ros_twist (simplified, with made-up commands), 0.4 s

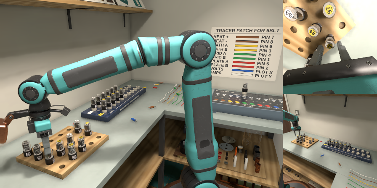R 649 139 89, 0 0 -100, -59 80 0, 42. Base. Camera 227 745 514, 11 -94 -33, -99 -11 -2

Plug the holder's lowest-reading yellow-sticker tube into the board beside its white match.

twist: {linear: {x: -0.001, y: 0.001, z: -0.050}, angular: {x: 0.00, y: 0.01, z: 0.00}}
gripper: {position: 0.042}
cmd_vel: {linear: {x: 0.000, y: 0.000}, angular: {z: 0.000}}
